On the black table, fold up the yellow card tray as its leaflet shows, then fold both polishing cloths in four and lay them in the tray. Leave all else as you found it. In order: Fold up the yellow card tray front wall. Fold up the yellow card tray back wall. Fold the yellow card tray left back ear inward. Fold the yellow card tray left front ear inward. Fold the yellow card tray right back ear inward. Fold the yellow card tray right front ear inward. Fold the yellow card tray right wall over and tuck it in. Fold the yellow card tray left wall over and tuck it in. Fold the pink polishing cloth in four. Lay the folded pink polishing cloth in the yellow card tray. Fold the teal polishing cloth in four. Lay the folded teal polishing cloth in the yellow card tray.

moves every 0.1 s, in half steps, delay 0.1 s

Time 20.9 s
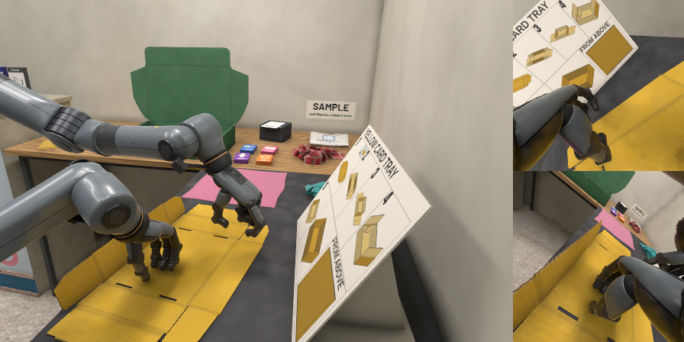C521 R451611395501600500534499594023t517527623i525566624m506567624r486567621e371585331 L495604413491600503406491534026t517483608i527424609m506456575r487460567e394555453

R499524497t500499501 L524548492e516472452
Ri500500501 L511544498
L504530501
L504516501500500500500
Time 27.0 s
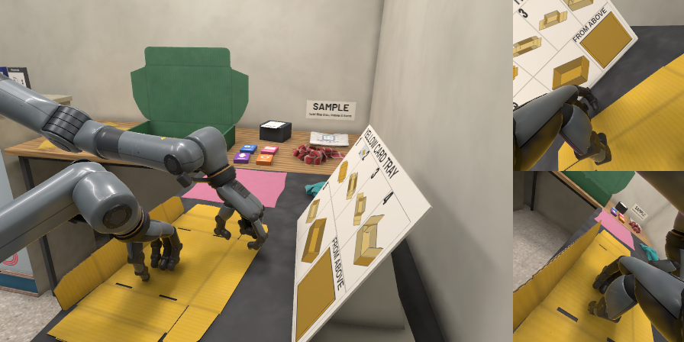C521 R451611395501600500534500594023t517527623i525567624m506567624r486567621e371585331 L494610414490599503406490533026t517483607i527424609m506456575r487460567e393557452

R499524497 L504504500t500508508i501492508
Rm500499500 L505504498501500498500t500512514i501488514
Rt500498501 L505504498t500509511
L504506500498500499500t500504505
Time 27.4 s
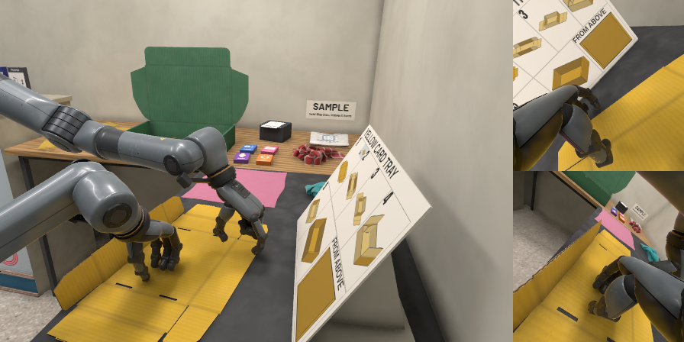C521 R451611395501600500534500594023t517527623i525567625m506566624r486567621e371585331 L494610414491600504406491533044t517494620i527412622m506456575r487460567e393557452

L506506500498500499500
Lt500501501
Ri500502501 L504506500501500498500
L504506500499500497500t500501500
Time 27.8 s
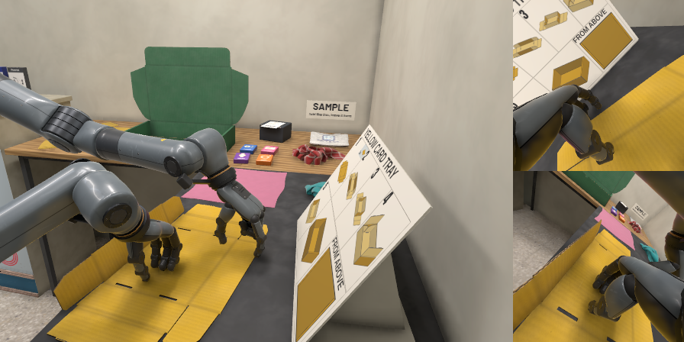C521 R451611395500600500534500594022t517527624i525567625m506566624r486567621e371585331 L494610413492600503406492533045t517495622i527411623m506456575r487460567e392558452

L504506500
L506506500
L504506500500500500500
hold
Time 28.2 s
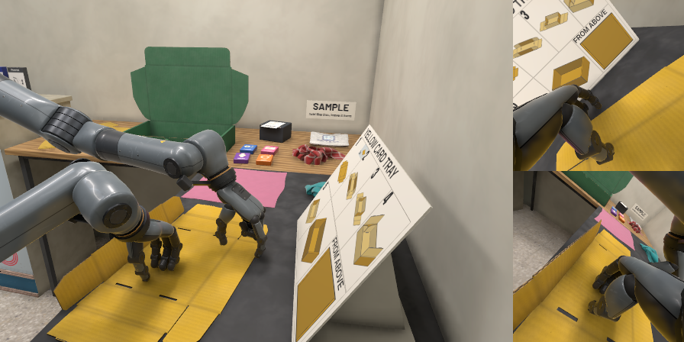C521 R451611395501600500534500594023t517527624i525566625m506566624r486567621e371585331 L495611413493600502406493533045t517496622i527411623m506456575r487460567e392558452

hold
hold
Ri500503500 L501504503504500508500
L499506504505500515500
L500508500504500517500
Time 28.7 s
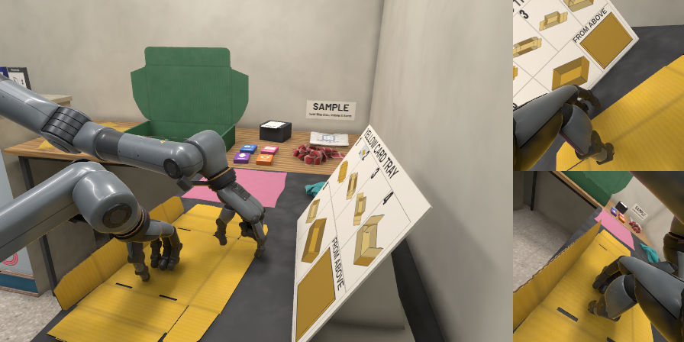C521 R451611395501600500534500594023t517527624i525567625m506566624r486567621e371585331 L494611414490599504406489533045t517496622i527411623m506456575r487460567e394555450

L500510500505500515500
L500510500
L502510501
L499510502
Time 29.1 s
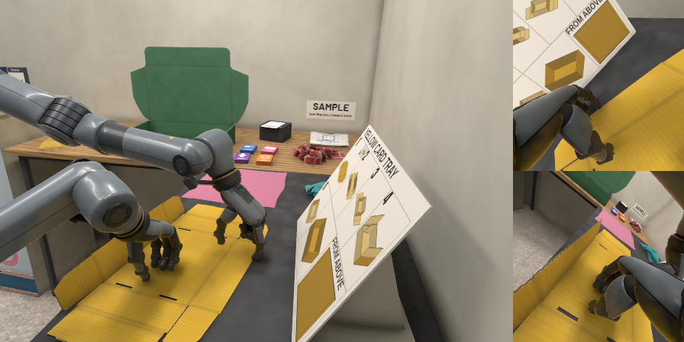C521 R451611395500600500534500594023t517528624i525567625m506566624r486567621e371585331 L493612414482598506407481533045t517496622i527411623m506456575r487460567e395551446

Ri500501500 L497510503
Rt500497501i500501501 L494510504i500501500
L494510504
L494510504i500503500
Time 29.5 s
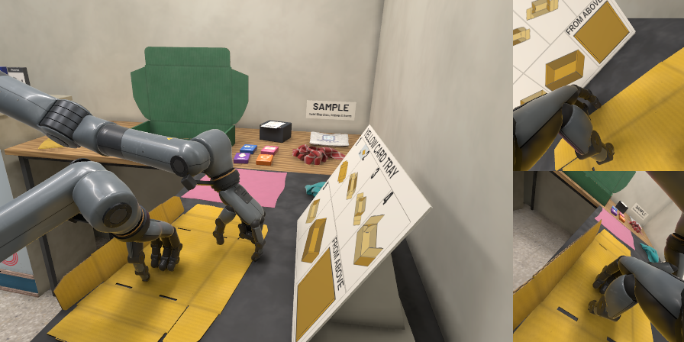C521 R451611395500600500534500594023t517527624i525567625m506566624r486567621e371585331 L493612414483598506407482533046t517496622i528409623m506456575r487460567e394554448

L494510504i500504500
Rt500497500 L496510505i500505500
Li500506500
hold
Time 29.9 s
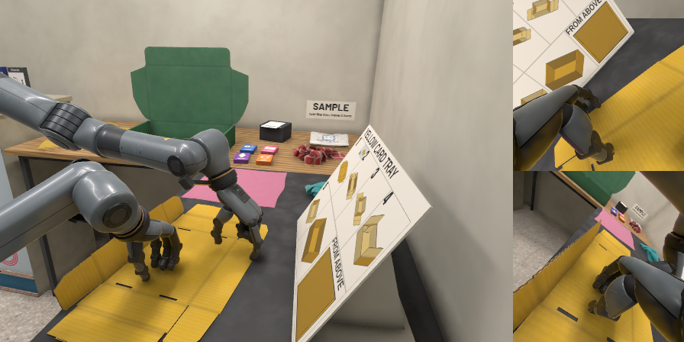C521 R451611395501600500534499594023t517527624i525566625m506566624r486567621e371585331 L492612414483598506407482533047t517496622i528409622m506456575r487460567e394555450

Li500506500
Ri500502500 Li500507501
L499506504
L499502504i499508501
L499502502
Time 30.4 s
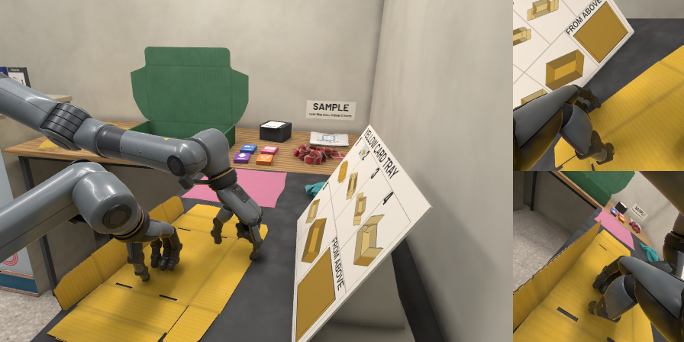C521 R451611395500600500534499594023t517527623i525567624m506566624r486567621e371585331 L492612415483598506407482533047t517496622i528409623m506456575r487460567e394555450

L499500502i499509500
Rm500501500 L499498502i499510500
L499496502
Rt500498501 L499494502i499511500
